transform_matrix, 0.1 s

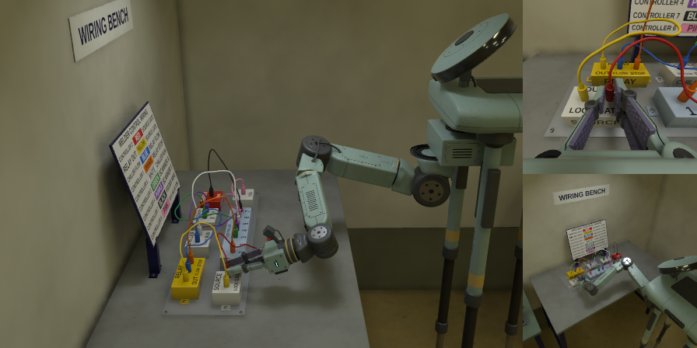R 796 323 69, 95 0 -32, 0 -100 1, 14. Base. Camera 634 1673 877, 6 -93 -37, -100 -5 -3
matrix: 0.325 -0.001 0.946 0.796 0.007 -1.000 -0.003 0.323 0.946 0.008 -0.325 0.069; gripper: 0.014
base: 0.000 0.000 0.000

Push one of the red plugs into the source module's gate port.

matrix: 0.325 -0.001 0.946 0.796 0.007 -1.000 -0.003 0.323 0.946 0.008 -0.325 0.067; gripper: 0.028
